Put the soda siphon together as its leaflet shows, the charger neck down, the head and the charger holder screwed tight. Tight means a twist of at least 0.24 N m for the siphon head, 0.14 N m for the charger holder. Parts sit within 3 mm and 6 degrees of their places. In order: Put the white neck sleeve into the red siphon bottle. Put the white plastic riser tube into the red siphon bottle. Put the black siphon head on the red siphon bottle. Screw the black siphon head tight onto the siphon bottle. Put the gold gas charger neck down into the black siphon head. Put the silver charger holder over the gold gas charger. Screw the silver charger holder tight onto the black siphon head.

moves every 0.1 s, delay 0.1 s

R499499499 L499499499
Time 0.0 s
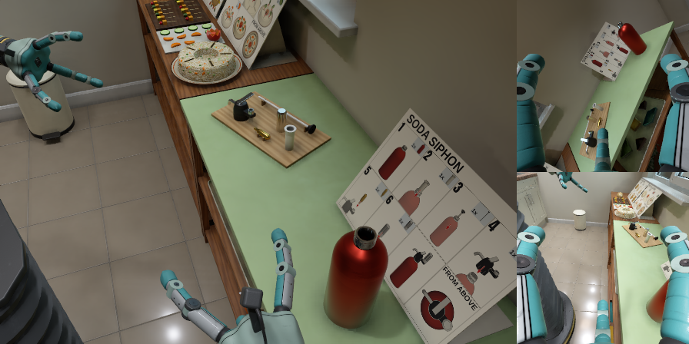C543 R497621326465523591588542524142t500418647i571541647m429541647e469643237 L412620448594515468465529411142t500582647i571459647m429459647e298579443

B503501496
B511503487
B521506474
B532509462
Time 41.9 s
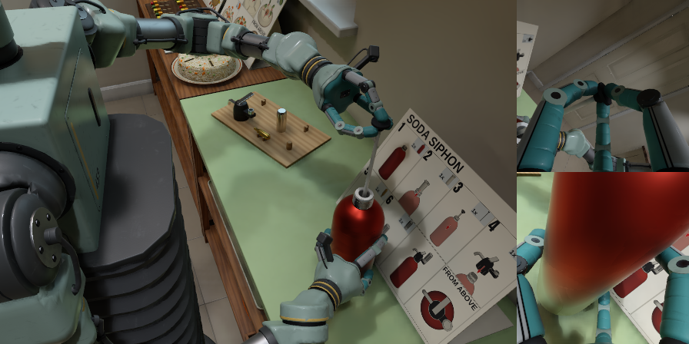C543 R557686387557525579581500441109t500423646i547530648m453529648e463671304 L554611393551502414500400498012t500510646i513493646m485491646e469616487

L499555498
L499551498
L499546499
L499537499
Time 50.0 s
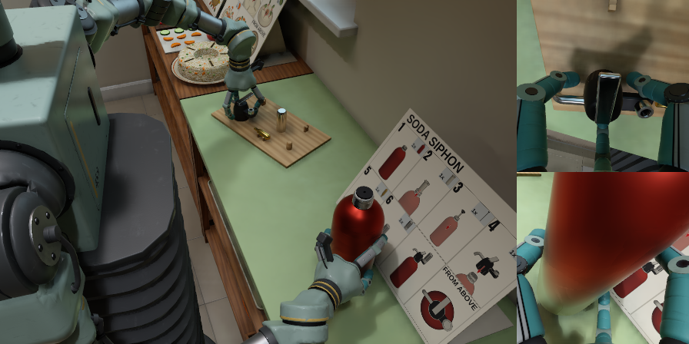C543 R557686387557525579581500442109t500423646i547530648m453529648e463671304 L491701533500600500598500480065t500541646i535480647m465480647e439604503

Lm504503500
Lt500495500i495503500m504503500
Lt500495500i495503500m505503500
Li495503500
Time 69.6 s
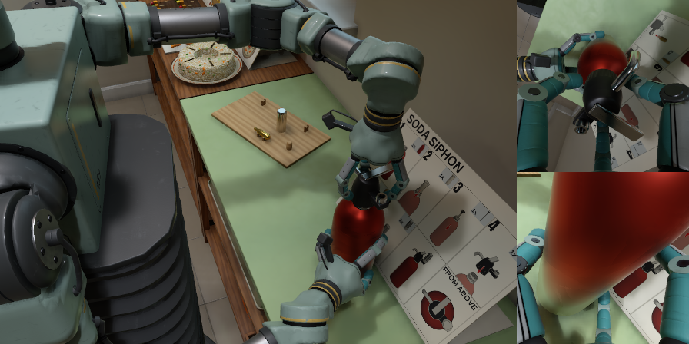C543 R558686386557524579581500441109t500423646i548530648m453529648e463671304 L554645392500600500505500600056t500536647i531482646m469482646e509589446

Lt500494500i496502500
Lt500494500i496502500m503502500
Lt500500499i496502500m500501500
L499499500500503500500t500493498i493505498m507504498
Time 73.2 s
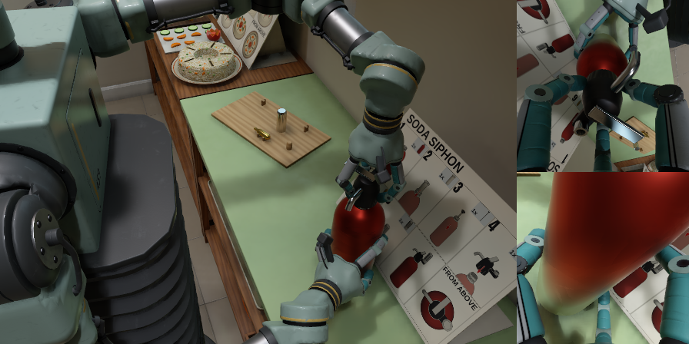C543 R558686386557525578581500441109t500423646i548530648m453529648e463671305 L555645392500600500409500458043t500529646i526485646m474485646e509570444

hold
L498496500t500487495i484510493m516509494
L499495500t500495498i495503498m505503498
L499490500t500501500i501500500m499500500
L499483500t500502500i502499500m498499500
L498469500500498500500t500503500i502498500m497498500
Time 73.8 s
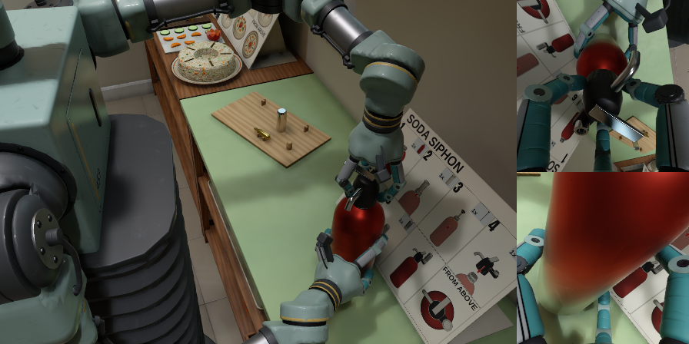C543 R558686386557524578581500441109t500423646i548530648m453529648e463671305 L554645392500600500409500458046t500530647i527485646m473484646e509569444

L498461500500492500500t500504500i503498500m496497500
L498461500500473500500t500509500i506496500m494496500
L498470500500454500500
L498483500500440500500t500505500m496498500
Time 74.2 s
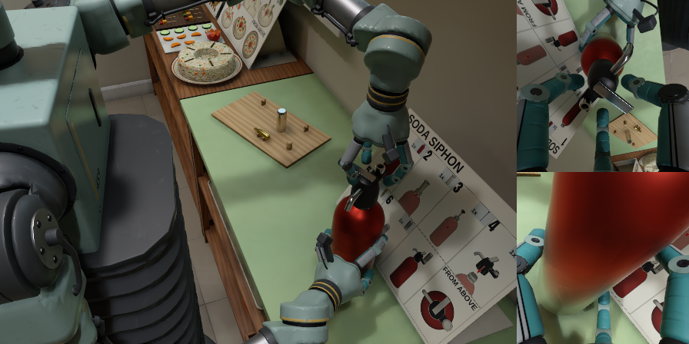C543 R557686386557524579581500441109t500423646i548530648m453529648e463671304 L555633392500600500414500448055t500536647i531482646m469482646e508562444

L498492500500434500500i502499500
L499497500500433500500
L499499500500433500500e503510499
L499499500500433500500
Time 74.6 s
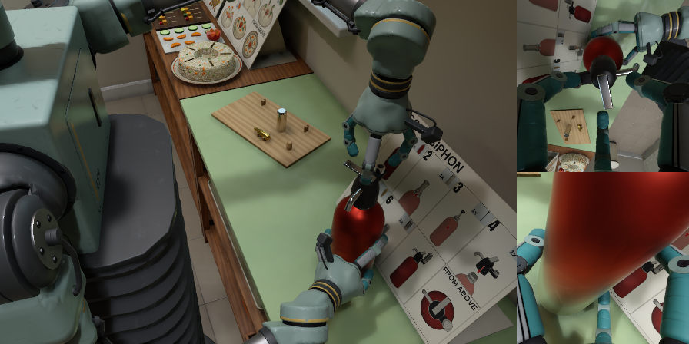C543 R558686386557524579581500441109t500423646i548530648m453529648e463671304 L554629392500600500474500404064t500540647i534480646m465480646e507561445

L498499500500432500500
L498499500500432500500
L498499499500432500500
L499498500500433499500
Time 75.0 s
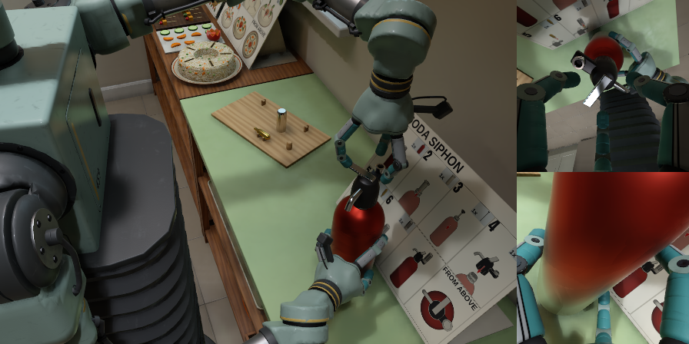C543 R558686386557524579581500441109t500423646i548530648m453529648e463671304 L554629392500600500553500415064t500540647i535480646m465480646e508564445

L499498500500433499500e502513501
L498499500500433500500
L498499500500433500500
L498499500500432500500
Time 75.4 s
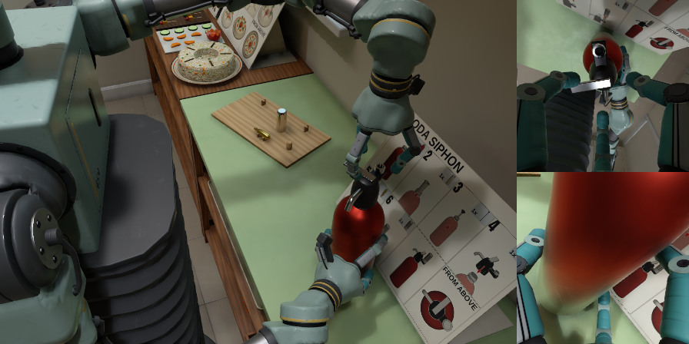C543 R558686386557524579581500441109t500423646i548530648m453529648e463671304 L554629392500600500598500480064t500540647i535480646m465480646e508568446

L498499500500432500500
L498499500500432500500
L499500500500433500500
L499505500500434500500
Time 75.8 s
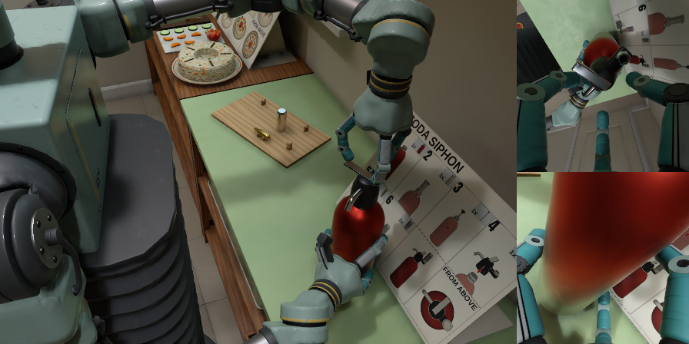C543 R558686386557524579581500441109t500423646i548530648m453529648e463671304 L554629392500600500581500559064t500540647i535480646m465480646e509571446

L499513499500438500500
L498523500500454500500
L498529500500472500500
L498533500
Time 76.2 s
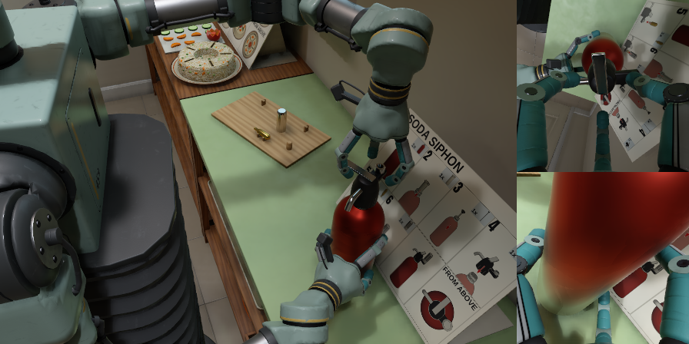C543 R557686386557524579581500441109t500423646i548530648m453529648e463671304 L554633392500600500520500598064t500540647i535480646m465480646e509577446

L499531500t500496500i497502500m503502500
L499521500500499500500t500495500i496502500m504502500
L499509500500499500500t500495500i496502500
Lt500495500i496502500m504502500
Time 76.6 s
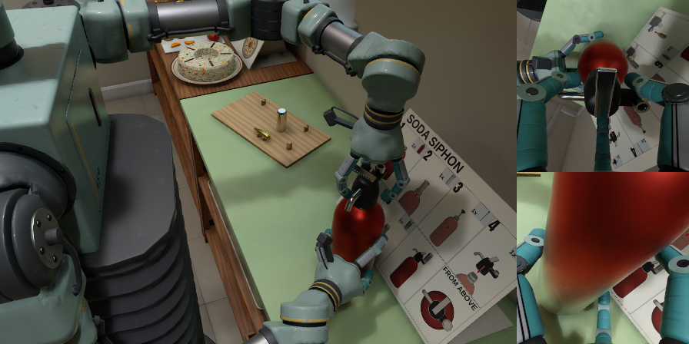C543 R558686386557524579581500441109t500423646i548530648m453529648e463671304 L554644392500600500510500600059t500537647i533481646m467481646e509585446

Lt500495500i496502500m503502500
L498499500t500495500i496502500m503502500
Lt500495500i496502500m503502500
Lt500495500i496502500m503502500
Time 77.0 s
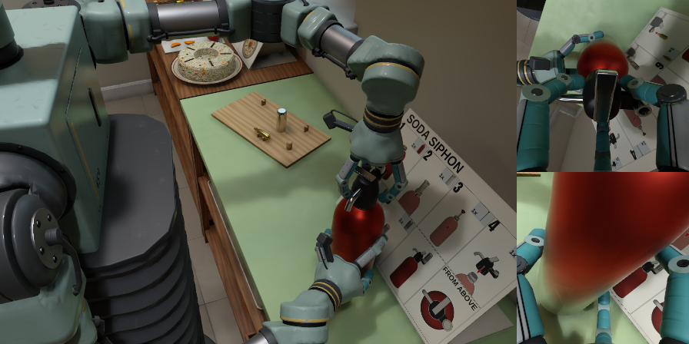C543 R557686386557524579581500441109t500423646i548530648m453529648e463671304 L554645392500600500509500600049t500531647i528484646m471483646e509586446

L499499500500503499500t500500499i501500500m503502501
L499499500500515499500t500495498i495503498m504503499
L499499500500531500500t500488496i487509495m513507495e500498499
L498499500500547500500t500482494i479513491m520511491
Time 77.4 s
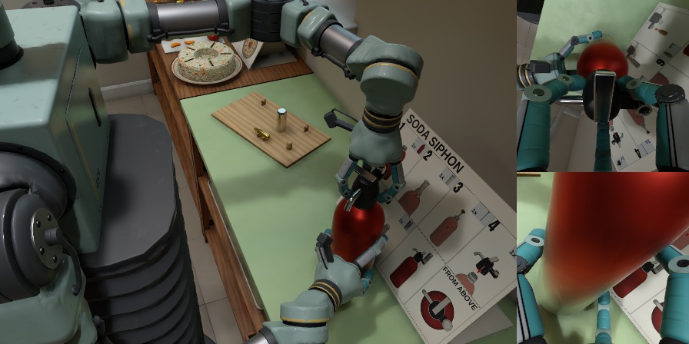C543 R558686386557524579581500441109t500423646i548530648m453529648e463671304 L555645392501600500519500598046t500530646i527484646m472485647e509586447

L498499500500558500500t500482493i479514490m522511490
L498499500500564500500
L498499500500567500500
L499499500500568500500
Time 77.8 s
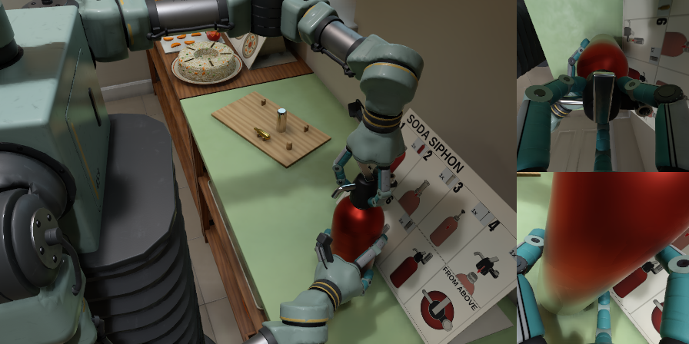C543 R557686386557524579581500441109t500423646i548530648m453529648e463671304 L554645392500600500577500563043t500528646i525484646m473485646e509582447

L499499500500568500500
L499499500500567500500
L498499500500567500500
L498499500500567500500
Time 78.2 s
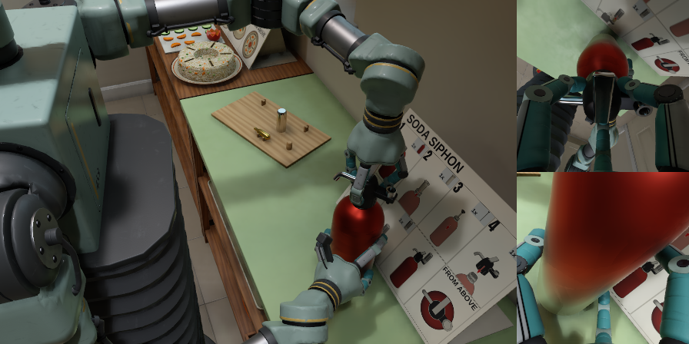C543 R557686386557524579581500441109t500423646i548530648m453529648e463671304 L555645392500600500599500487043t500528646i525484646m473485646e509578446

L498499500500567500500
L498499500500567500500
L498499500500567500500
L498499500500568500500
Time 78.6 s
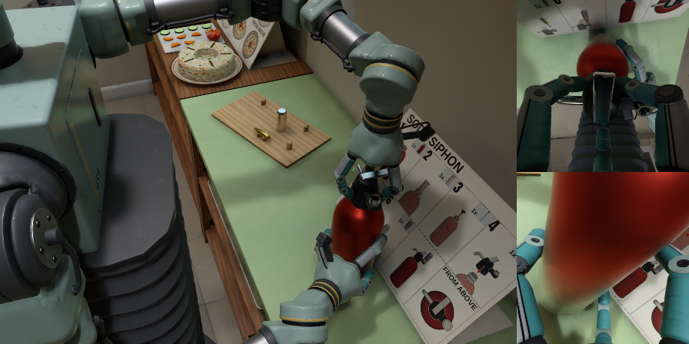C543 R557686386557524579581500441109t500423646i548530648m453529648e463671304 L555645392500600500558500419043t500528646i525484646m473485646e509574445

L498499501500568500500
L499499501500567500500i481515490m522510490e501498497
L499499501500567500500
L499499501500567500500
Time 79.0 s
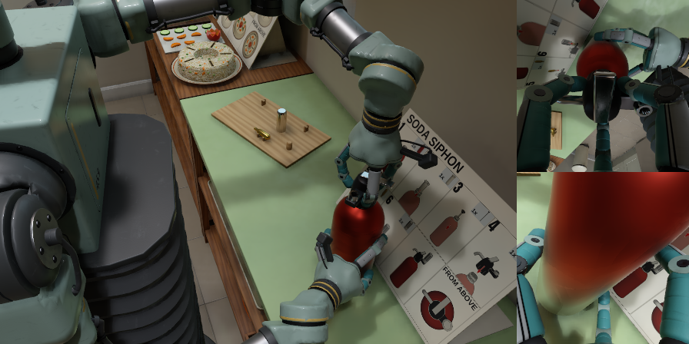C543 R557686386557525578581500441109t500423646i548530648m453529648e463671305 L554645392501600500480500402043t500529646i526485646m474485646e509571445

L499499501500566500500
L499499500501559500500
L499499500501548500500
L499499500501530500500
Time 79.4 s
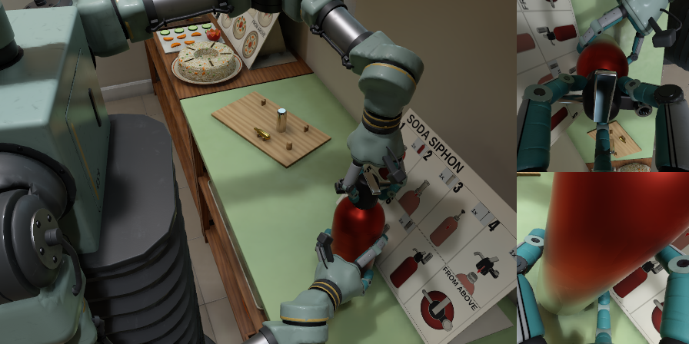C543 R558686386557525578581500441109t500423646i548530648m453529648e463671305 L554646392501600500418501443043t500529646i527485646m474485646e509569444

hold
L498498501500504500500
L498498501500501500500i479513491m520510491
hold
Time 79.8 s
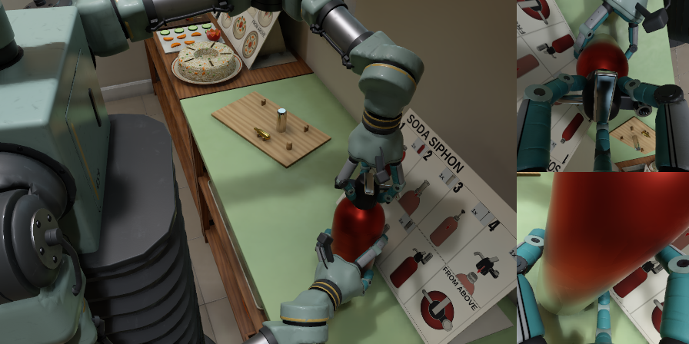C543 R558686386557525578581500441109t500423646i548530648m453529648e463671305 L554646392501600500409500459043t500529646i527485646m475485646e509568444

L499499500
Lt500487496i484510494m515508494
L499498500t500496498i494504498m505503498
L499496500t500501500i501500500m499500500
L498491500t500502500i502499500m498499500
L498484500t500503500i503498500m498498500
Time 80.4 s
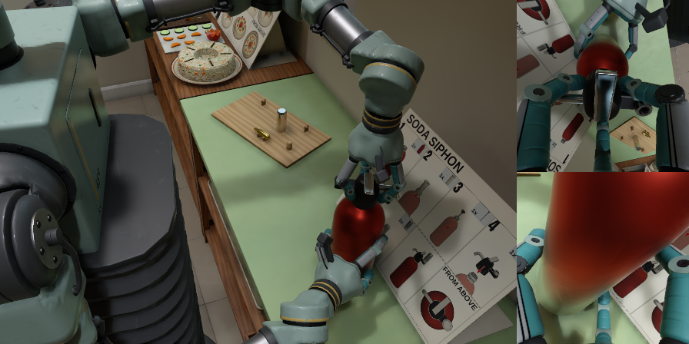C543 R558686386557525579581500441109t500423646i548530648m453529648e463671305 L555645392500600500409500459046t500531647i528484646m473484646e509568444

L498470500500497500500t500503500i503498500m497498500
L498461500500491500500t500509500i506496500m494496500
L499461500500473500500t500509500m494497500
L499470500500454500500t500506500
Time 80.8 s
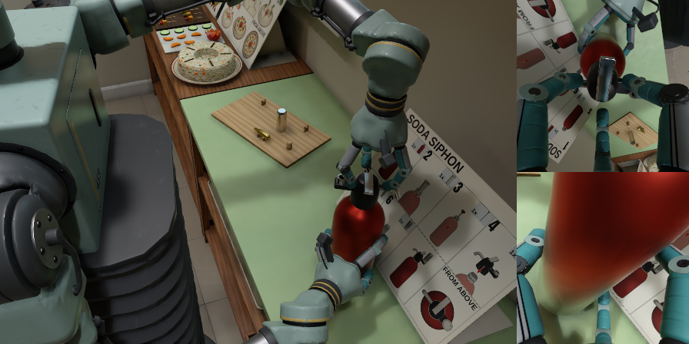C543 R557686386557524579581500441109t500423646i548530648m453529648e463671304 L554635392501600500412501453058t500537647i532482646m469481646e508563444

L499483500500440500500t500501500
L498492500500435500500
L498497500500433500500
L498498500500433500500
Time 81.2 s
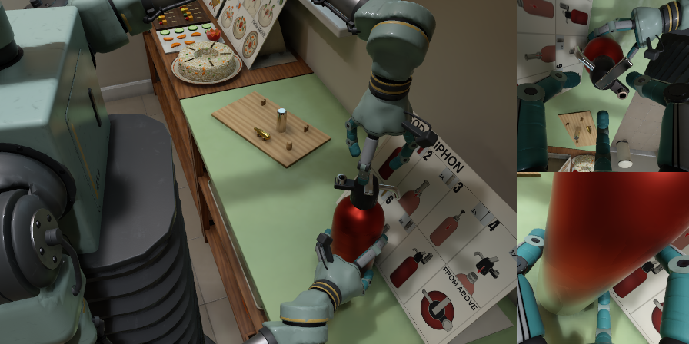C543 R557686386557524579581500441109t500423646i548530648m453529648e463671304 L554630392500600500463500407064t500540647i535480646m466480646e507559444

L498499500500433500500
L499499500500433500500e502511501
L499499500500432500500
L498499500500432500500
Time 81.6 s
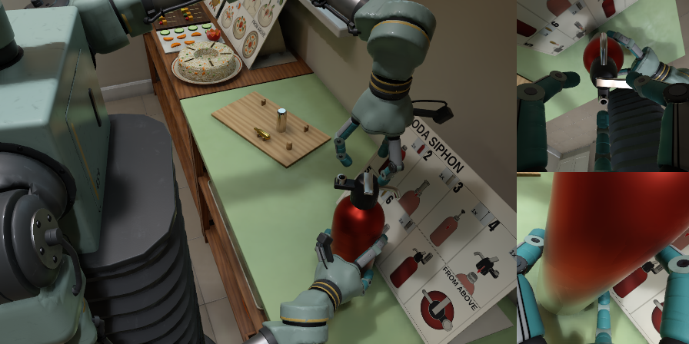C543 R557686386557524579581500441109t500423646i548530648m453529648e463671304 L554629392500600500542500409064t500540647i535480646m466480646e508561444

L498498500500432499500
L498499500500433499500
L498499499500433500500
L499499499500433500500
